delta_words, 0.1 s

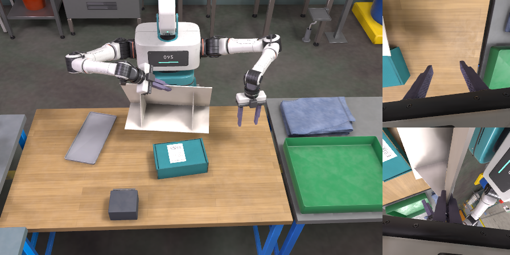R -81 1139 1283, 69 64 34, 4 -50 87, 3. L 300 1290 1216, 2 99 -10, 98 0 18, 70. Base. Camera 1491, 2 74 67, 100 -2 0

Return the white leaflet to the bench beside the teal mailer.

R right 31 down 4 away 6 ccw 4 open 1 L up 1
